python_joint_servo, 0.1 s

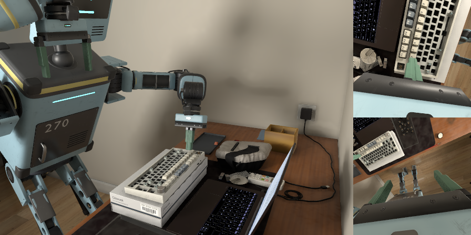R joints 157 32 -78 95 -53 115 -105, 401 -149 1216, 1 0 -100, 0 -100 0, 110. L joints 109 58 -78 111 -89 77 -28, 504 236 883, 11 -29 -95, -98 -19 -5, 0. Torso joints 361. Base. Camera 1073 -561 1319, -59 75 -31, 79 61 -2
right.servo_j([2.748, 0.560, -1.367, 1.659, -0.923, 2.010, -1.835])
right.gripper.move(0.110)
left.servo_j([1.908, 1.017, -1.360, 1.943, -1.556, 1.351, -0.482])
left.gripper.move(0.000)
torso.move(0.361)
base.move(0.000, 0.000, 0.000)

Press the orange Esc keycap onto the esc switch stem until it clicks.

right.servo_j([2.748, 0.559, -1.367, 1.658, -0.924, 2.009, -1.834])
left.servo_j([1.926, 1.071, -1.342, 1.968, -1.550, 1.381, -0.414])
